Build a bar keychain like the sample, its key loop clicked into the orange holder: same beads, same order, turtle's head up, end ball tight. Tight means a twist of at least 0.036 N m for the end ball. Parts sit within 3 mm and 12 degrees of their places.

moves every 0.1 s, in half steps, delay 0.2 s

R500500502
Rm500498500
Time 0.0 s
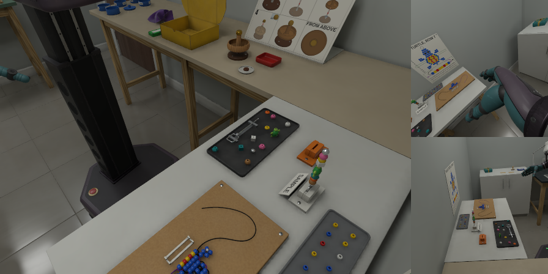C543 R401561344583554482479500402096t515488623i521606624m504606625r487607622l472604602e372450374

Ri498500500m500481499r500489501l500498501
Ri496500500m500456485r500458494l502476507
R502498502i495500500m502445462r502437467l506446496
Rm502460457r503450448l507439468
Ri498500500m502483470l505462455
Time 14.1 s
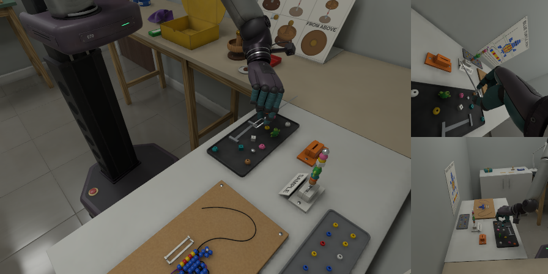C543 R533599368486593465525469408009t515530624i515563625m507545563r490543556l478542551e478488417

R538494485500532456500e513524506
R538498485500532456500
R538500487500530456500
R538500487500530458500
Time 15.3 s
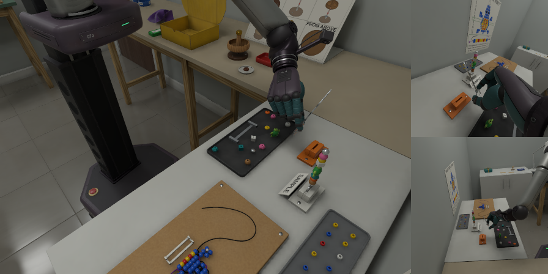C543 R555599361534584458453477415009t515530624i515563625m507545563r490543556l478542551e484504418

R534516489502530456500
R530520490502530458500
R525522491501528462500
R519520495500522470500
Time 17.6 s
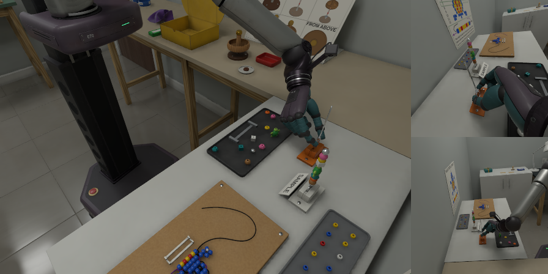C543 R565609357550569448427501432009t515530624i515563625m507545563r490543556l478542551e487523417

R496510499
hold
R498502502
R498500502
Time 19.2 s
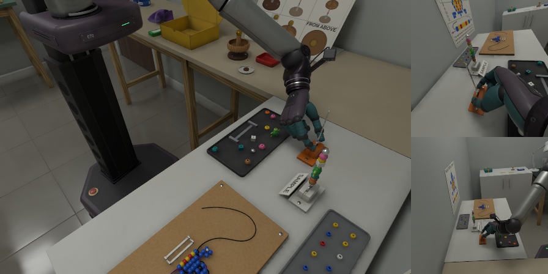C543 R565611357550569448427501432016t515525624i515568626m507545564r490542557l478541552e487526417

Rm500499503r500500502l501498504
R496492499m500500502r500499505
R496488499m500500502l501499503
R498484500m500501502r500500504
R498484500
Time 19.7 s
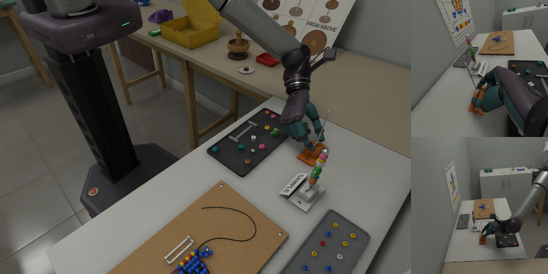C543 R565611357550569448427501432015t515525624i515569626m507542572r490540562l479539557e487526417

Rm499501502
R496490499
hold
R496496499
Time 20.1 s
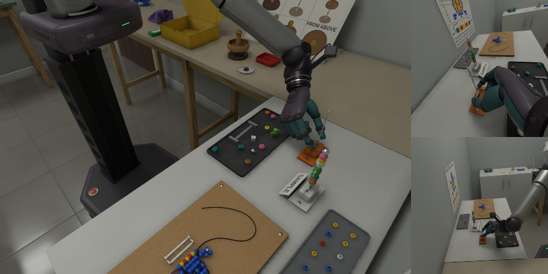C543 R565609357550569448427501432016t515525624i515569626m507543574r490540566l479539559e487524417

hold
hold
Rt500505500i500494500
hold
Ri500493500
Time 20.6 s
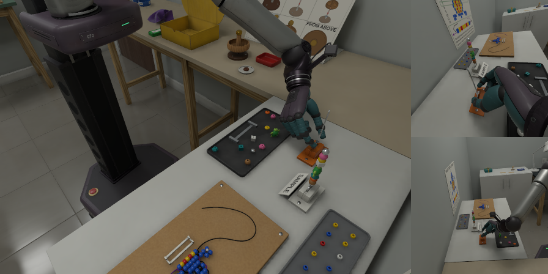C543 R565609357550569448427501432016t515525624i515569626m506543574r490540566l479539559e487523417

Rt499504500i500494500
Rt499504500
Rt499504500
Rt501504499i501495498m500500499
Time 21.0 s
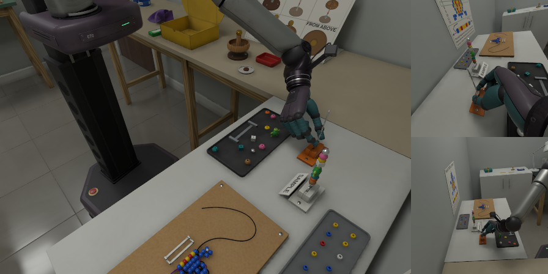C543 R565609357550569448427501432006t515531624i515560626m506544574r490540566l479539559e487523417

Rt500502500i500500499m501500500
R498500500i500501500
R498504500
R498510500
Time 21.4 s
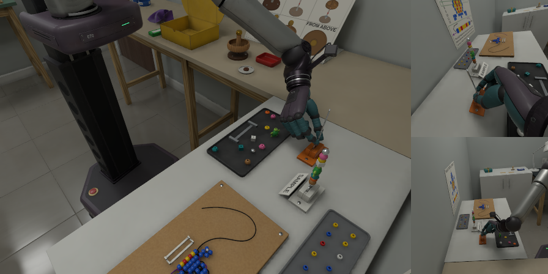C543 R565609357550569448427501432000t515535624i516557625m506544574r490540566l479539559e487523417

R496512499m499500500
R496514499
R496518501
R496522501t499500500
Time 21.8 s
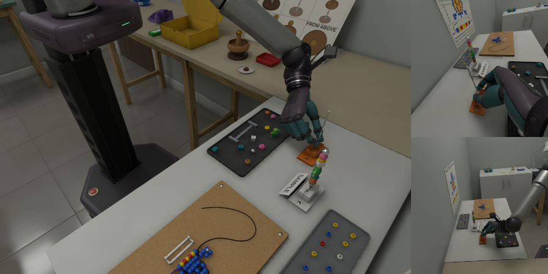C543 R565610357550569448427501432001t516535624i516559625m506544574r490540566l479539559e487525417

R496522501
R496522501i499500500
Rt497500500
R496514501t496501500
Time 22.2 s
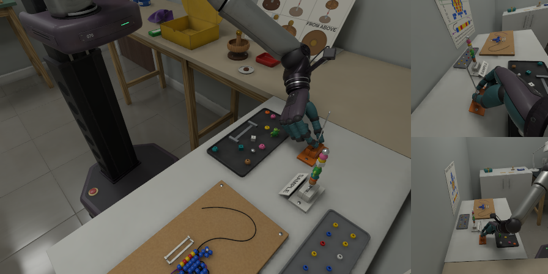C543 R565611357550568447427501432002t517534625i516559626m506544575r490540566l479539559e487526417

R493502505t495501499
R491490507502502500500
R491482505t495502499
R491480505t495502499i499499499
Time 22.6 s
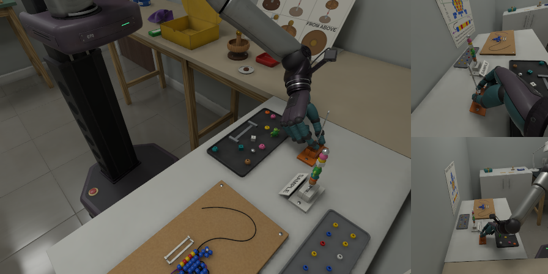C543 R565611357550569448427501431003t517534625i516559626m506544575r490540566l479539559e487527417

R494484503
Rt497502499
Rt501501500
Rt503500501i500501501
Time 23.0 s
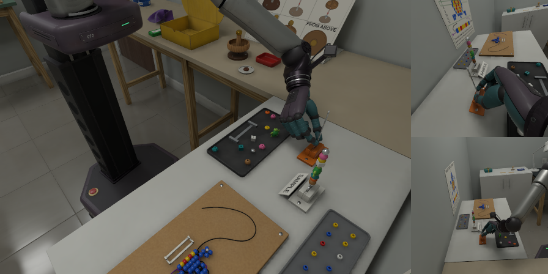C543 R565609357550569448427501432001t512535624i516558625m506544575r490540566l479539559e487524417

Rt503499501
hold
Rt501498500i500502500
Rt500489502i499513502
Rt500473502i499527502
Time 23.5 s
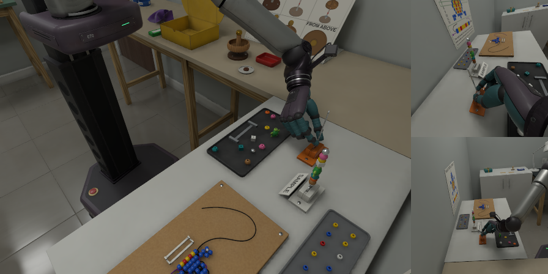C543 R565609357550569448427501432001t515535624i516559626m506544575r490540566l479539559e487524417

Rt501464500i499536499
Rt501466497i500531496
Rt500478497i500520496
Rt500489498
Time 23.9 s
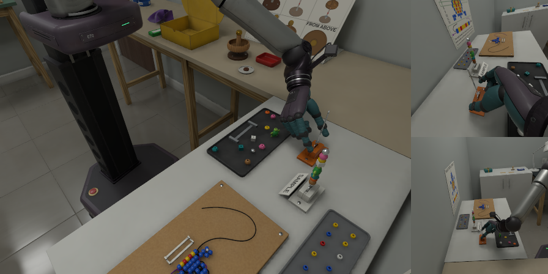C543 R565609357550569448427501432056t515499626i515596626m506544575r490540566l479539559e487524417

hold
hold
R489494509500498500500t500513501i500489501e502484512
R480488515500496502500t499515502i500489502e500464514
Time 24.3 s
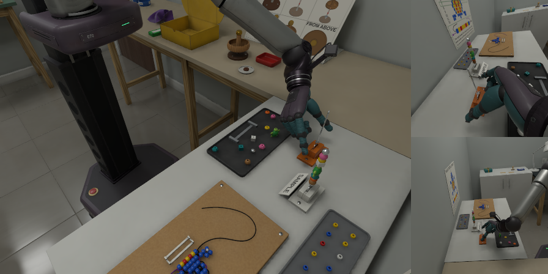C543 R565609357550569448427501432071t515488623i515605624m506544575r490540566l479539559e487524417

R467480520497484506500t500513501i500487500
R455476520494472511500i500488490
R452476511492462515500i500488487
R455480504491456519500i501489484
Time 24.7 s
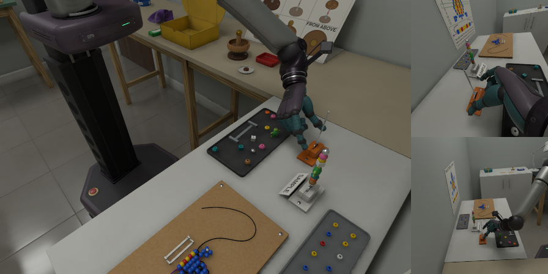C543 R562607359551569449430500429050t515502625i515591625m506544575r490540566l479539559e487519419

R460484496491452519500t500499497i502490491
R463486493491452519500t500505493i502490496
R465486491491452519500t500511485
R467486491491452519500t500511484i500495500
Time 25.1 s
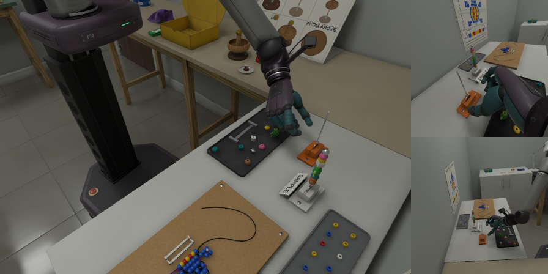C543 R556604361555572459449490414039t516505624i516575608m506544575r490540566l479539559e485505421

R467488489489452521500t500509488i500496499
R469490490489452521500t501508495i500497500
R469492490491452521500t501510499
R469494490491452519500t500501499i500498499m500500499
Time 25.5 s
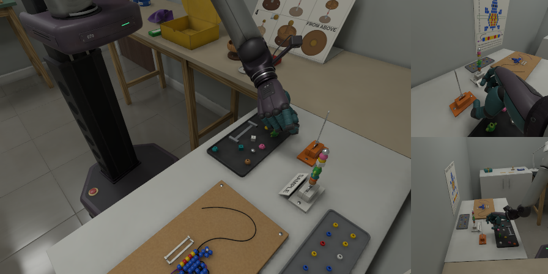C543 R551602359557576469475481405022t516518607i517568608m506544574r490540566l479539559e483497422

R467496489491452519500t500501500i500499500m501500500
R467498487491452519500t501502500
R469500488491450519500m500500501
R469502488491450519500t500500499i500499500
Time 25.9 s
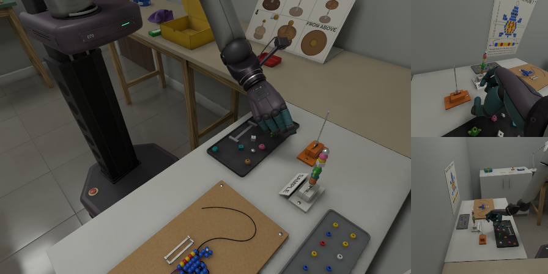C543 R547602358555581480502475403017t516523606i517566608m506543574r490540566l479539559e481492421

R469504488491450519500t500503498i501495498m500500499r500500499l500501499
R471504488489450519500t500502500i500500499m500501500r500499500l500500501
R473504488489450519500t500503500i500498499m500500499r500500499l500501500
R471508488489450519500t500500501i499503501m500500501r500500501l500500501
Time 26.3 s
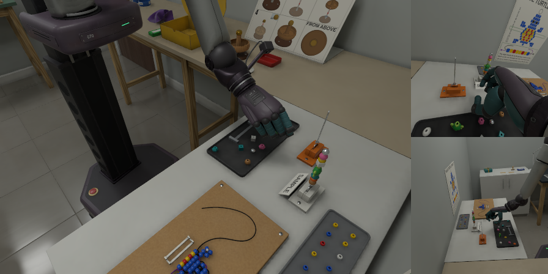C543 R542603356549587491534471410011t517527605i518564607m506544574r490540566l479539559e476488411

R471506488491450519500
R472506486491450519500
R472506486491452519500
R474506486491452519500
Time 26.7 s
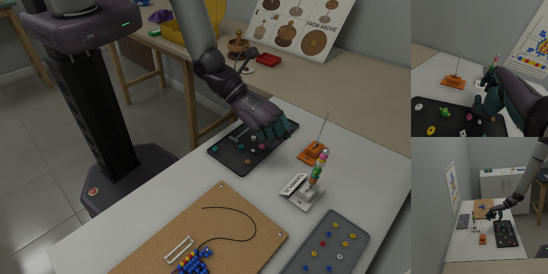C543 R538604355541591498559472424012t517527606i517567608m506543575r490540566l478539560e469487400

R474506486491450519500
R473506488489450519500
R473506488489450519500
R473508488489450519500e432512424
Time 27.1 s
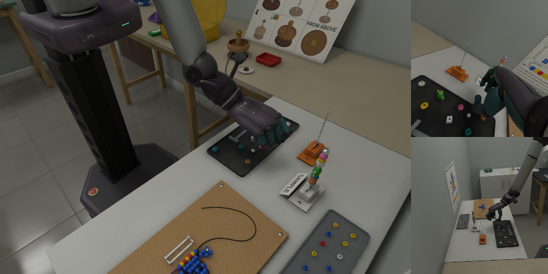C543 R534606353532595503577476441013t517527606i517567608m506544575r490540566l478539560e463486391

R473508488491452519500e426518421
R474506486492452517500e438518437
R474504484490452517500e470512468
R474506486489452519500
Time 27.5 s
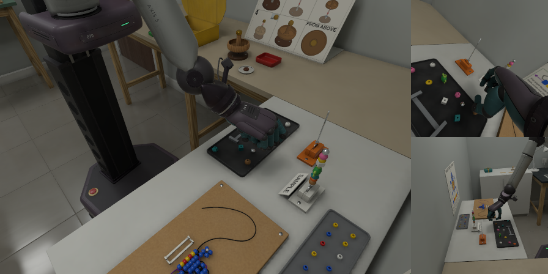C543 R530607352521598505592482465013t517527606i517567608m506544575r490540566l478539560e453487380

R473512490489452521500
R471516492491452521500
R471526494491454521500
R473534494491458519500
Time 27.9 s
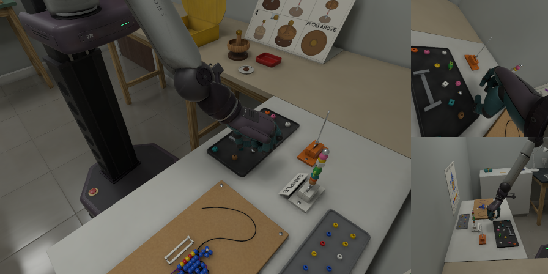C543 R525609349509600503599491494013t517527606i517567608m506544575r490540566l478539560e452489378

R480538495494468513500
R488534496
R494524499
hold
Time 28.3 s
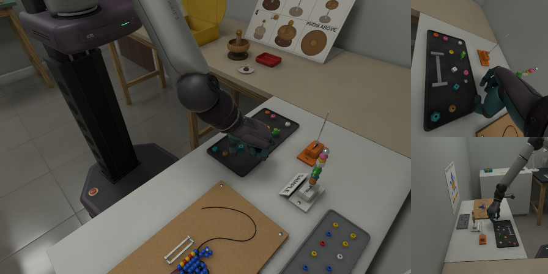C543 R522614348501600500599499512013t517527606i517567608m506544575r490540566l478539560e457492380

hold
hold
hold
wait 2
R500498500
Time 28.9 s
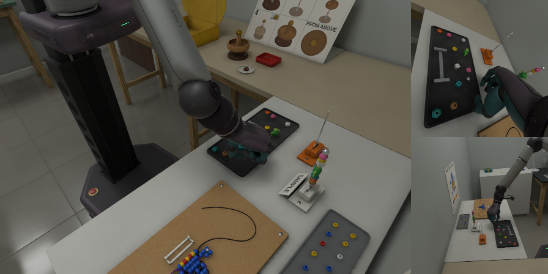C543 R522616348500600500599500514013t517527606i517567608m506544575r490540566l478539560e458495380

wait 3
R482498510500502500500
R465498517500506500500
R441498530500510500500
R426498538500512500500e443462476
R428498536500512500500
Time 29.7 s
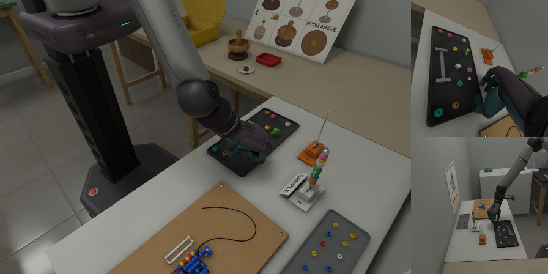C543 R519616350500600500599500512013t517527606i517567608m506544575r490540566l478539560e455492379

R443498528500510500500
R465498519
hold
hold
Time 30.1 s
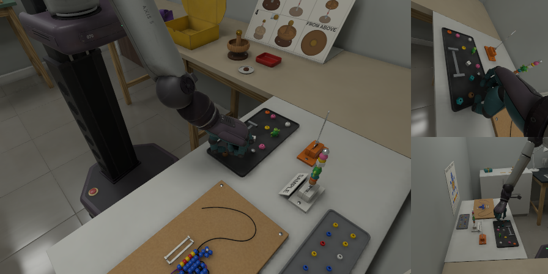C543 R509616355500600500600500506013t517527606i517567608m506544575r490540566l478539560e447487375

hold
hold
hold
R498510500
R498520500
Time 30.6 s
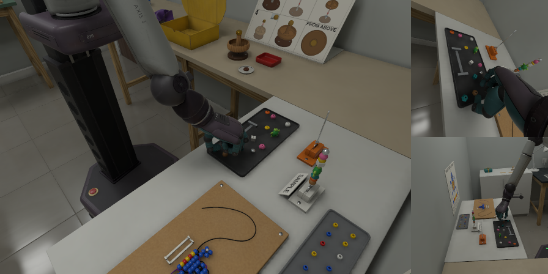C543 R508616356500600500600500505013t517527606i517567608m506544575r490540566l478539560e446487375

R498526500
R498526500
R498522502
R498516500
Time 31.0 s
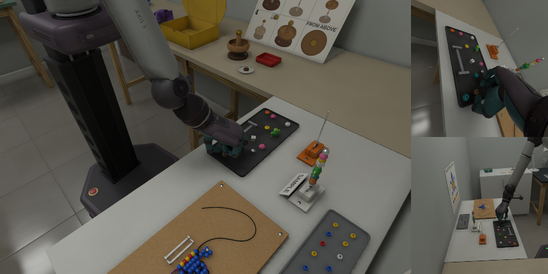C543 R508618355500600500600500505013t517527606i517567608m506544575r490540566l478539560e447489374

R498510502
hold
hold
hold
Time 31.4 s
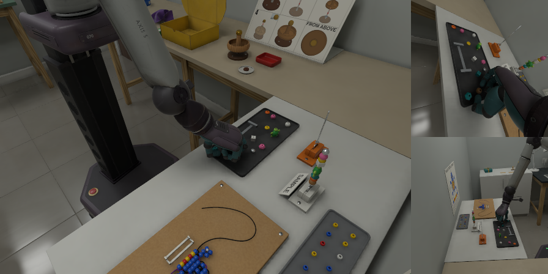C543 R508622355500600500600500505013t517527606i517567608m506544575r490540566l478539560e447492373

Rt501505500i501495500
hold
Rt500504500i500495500
Ri501495500
Rt500501500i501495500
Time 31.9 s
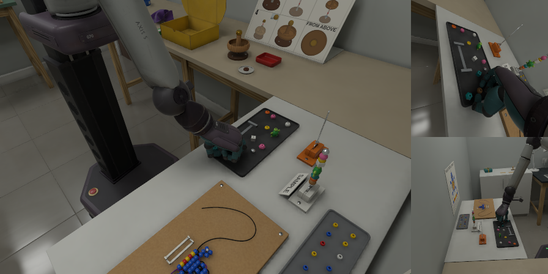C543 R508622356500600500600500505006t518531606i518562608m506544575r490540566l478539560e447492373

Rt500502500i501495500
Rt500499499i500499499
Rt500502498i500498498m500500498r500500498l501500498
R498498500t501504497i501496497m500500497r500500497
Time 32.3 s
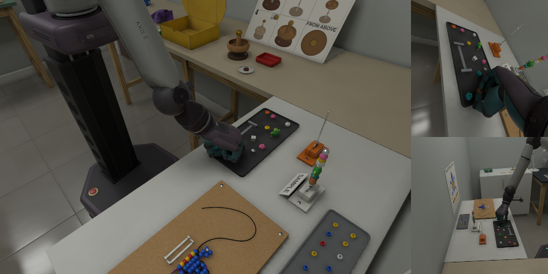C543 R508622356500600500600500505003t517532607i519558609m506544575r490540566l478539560e447492373

R498488500m500500497r500500497l501500497
R502474500t501505498i501495498m500500497r500500497
R512452502t500504499i500494498m500500497r500500497l501500497
R528432502500502500500m500500497r500500497
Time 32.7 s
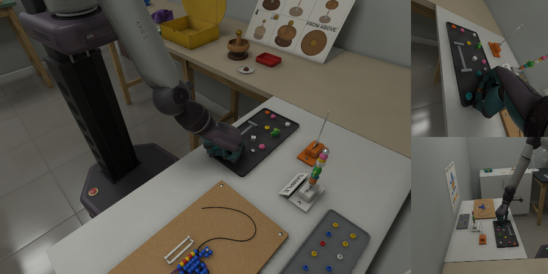C543 R508622355500600500600500505002t518534605i519558607m507544572r490540564l479539558e447492373

R554418502500506500500m500500497r500500497l500500498
R578412503500508500500m500500497r500500497l500500498
R596412503500510500500
R604412505500510500500m500500497r500501498l500501498
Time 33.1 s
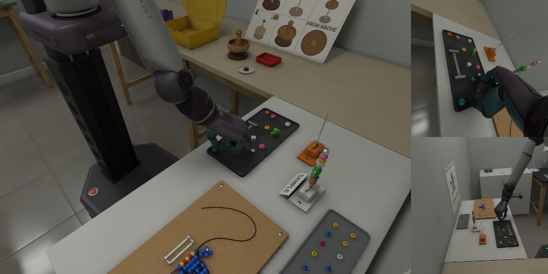C543 R512613355500600500600500504002t518534606i518558608m507544568r490540560l479539555e449485378

R609410503500510500500e556480579
R609412503500510500500
R611414503500510500500m500501498r499501499l500501499
R611422503498510500500
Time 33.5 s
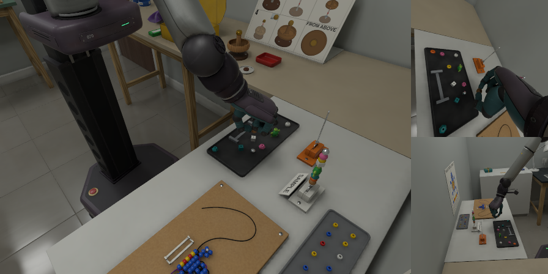C543 R527599355500600500600500499002t518534606i518558608m507544565r491541558l479540552e458480391

R615436504498510500500
R615450504500510500500r500501499l500501499
R611468503500510498500
R601482502500508498500
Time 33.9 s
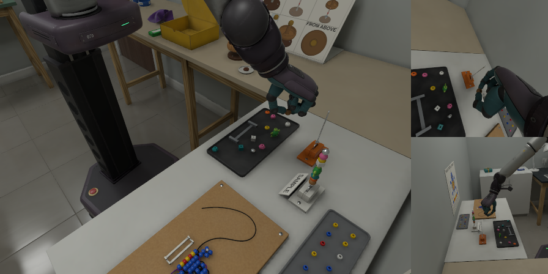C543 R545587355500600500600500494002t518534606i518558608m507545563r490541557l478541551e467481402

R578494503498506498500
R556498502
R532498502500504500500
R514498500
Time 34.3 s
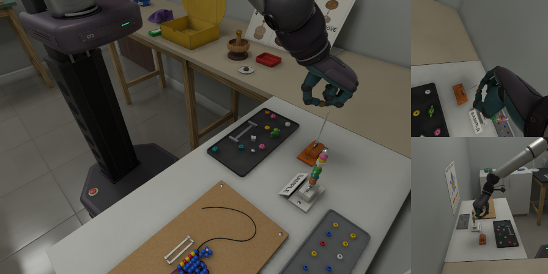C543 R563584356500600500599500489002t518534606i518558608m507545563r490542556l478542551e476492407

hold
hold
R498498500498500498500
hold
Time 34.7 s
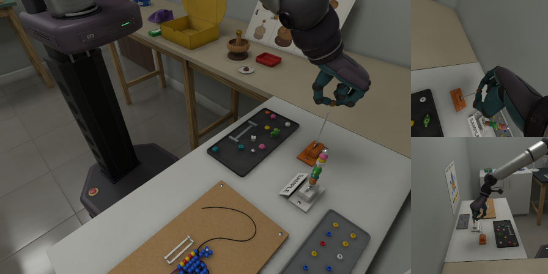C543 R566584356500600500599501488002t518534606i518558608m507545563r490542556l478542551e477494408

hold
hold
hold
R496504501
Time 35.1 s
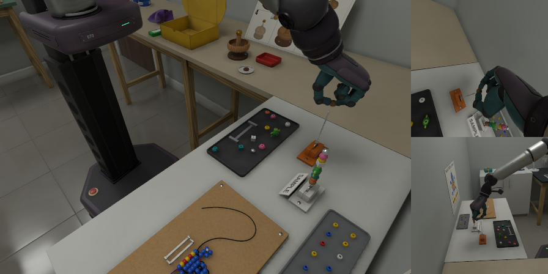C543 R566584356500600500599500488002t518534606i518558608m507545563r490542556l478542551e477494408

R496508501
R496512501
R496512499
R496512499
R496512499e501510490
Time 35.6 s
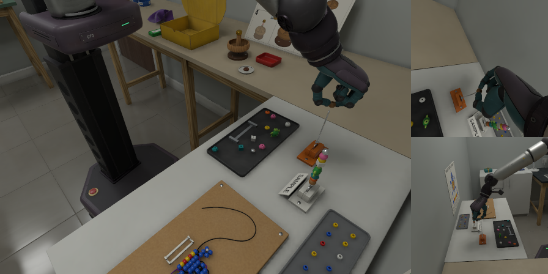C543 R566585356500600500599500488002t518534606i518558608m507545563r490542556l478542551e477494408

R498512500e499510490
R496512499
R496508499
hold
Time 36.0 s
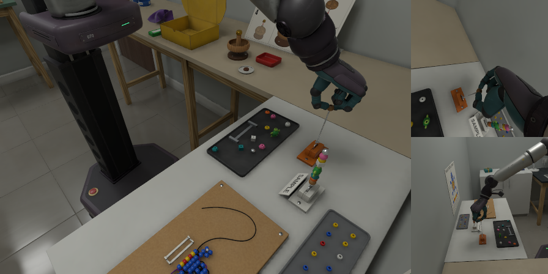C543 R566587356500600500599500488002t518534606i518558608m507545563r490542556l478542551e477495407

R498502500
hold
hold
R496512499
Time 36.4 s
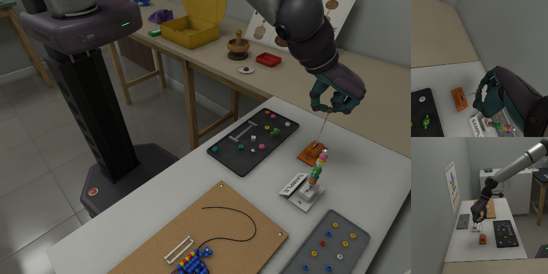C543 R566588356500600500599500488002t518534606i518558608m507545563r490542556l478542551e477496406

R496528499
R496546499
R498556500
R498562500
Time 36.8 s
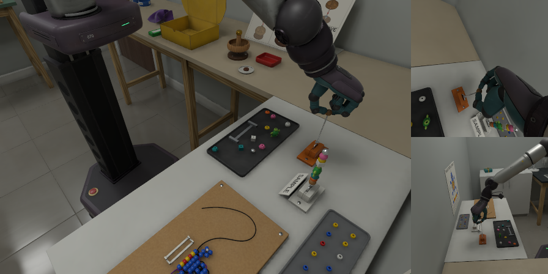C543 R566591356500600500599500488002t518534606i518558608m507545563r490542556l478542551e478497406

R498562502
R498554500
R498540502500500500500
R496524501
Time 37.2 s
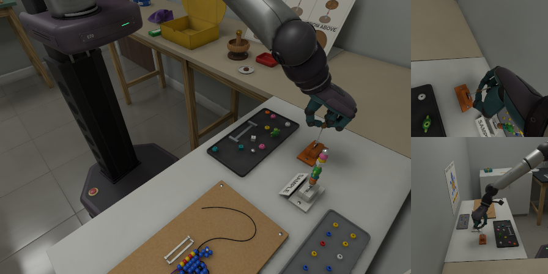C543 R566601356500600500599500488002t518534606i518558608m507545563r490542556l478542551e479502404

R496512499
hold
hold
hold
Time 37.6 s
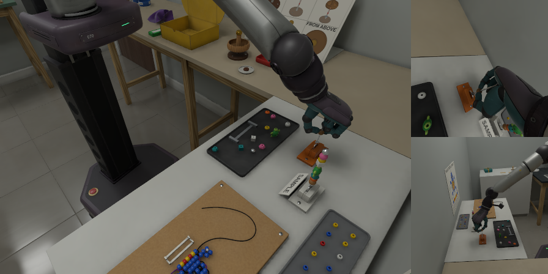C543 R566605356500600500599500488002t518534606i518558608m507545563r490542556l478542551e480506404

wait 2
Rt500502499i501497498
Rt500499500i500499500
Rt500498500i500502500
Rt500496500i499504500
Rt500493500i499509499m500499503r500499502l500499501
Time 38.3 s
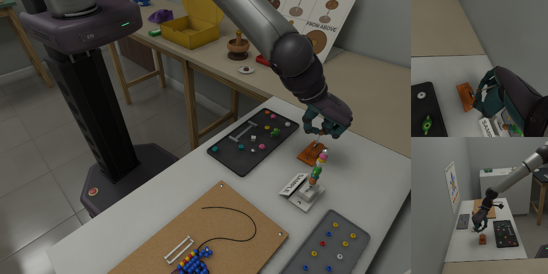C543 R566605356500600500599500488003t518533607i518558608m507545563r490542556l478542551e480506404

Rm500499506r500497503l501497503
Rt500498500i500504500r500499506l500499504
Rm500500506r500500504l500499503
Rt500502500m500500506r500500503l501499506
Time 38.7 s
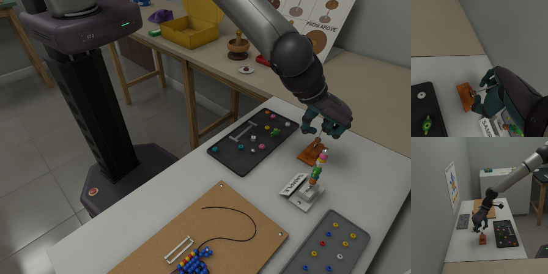C543 R566605356500600500599500488013t518526607i517566608m507544566r490541558l478540552e480506404

Rr500500502
R496498497r500500502
R495496489r500500502
R483494477r500500502
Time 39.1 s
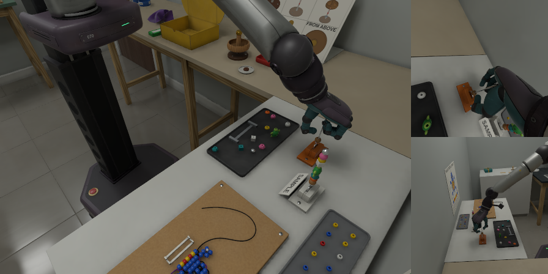C543 R566605356500600500599500488012t518527607i518567608m507543574r490540563l479539559e480506404

R463494464r500500502
R428494464500498500500e467460459
R394494475502496500500e449432448
R378496507
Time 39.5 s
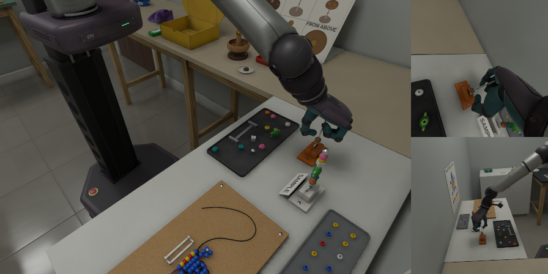C543 R563605352500600499599500488012t518528607i518567608m507544574r490540565l479539559e478504401

R382502546500494500500
R409508588500492500500
R447512620
R478514638500494500500e478462501
